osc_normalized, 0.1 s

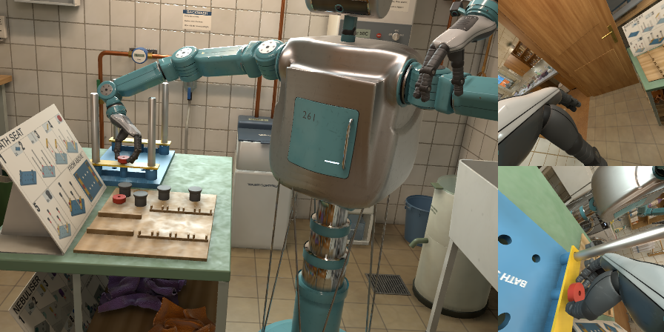R 325 -602 84, 36 9 -93, -25 97 0, 38, tips 15 20 125, 21 74 126, 4 73 125. L 355 360 474, 1 0 -100, -97 26 -1, 96, tips 15 12 123, 21 -106 124, 4 -106 125. Base. Camera 1266 641 610, -75 -58 -33, -63 77 8

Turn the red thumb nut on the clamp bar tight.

[0.000, 0.000, 0.000, 0.000, 0.011, -0.025, 0.63, 0.000, 0.000, 0.000, 0.000, 0.000, 0.000, 0.000, 0.000, 0.000, 0.000, 0.000, 0.000, 0.000, 0.000, 0.000, -1.00, 0.000, 0.000, 0.000, 0.000, 0.000, 0.000, 0.000, 0.000, 0.000, 0.000, 0.000, 0.000]
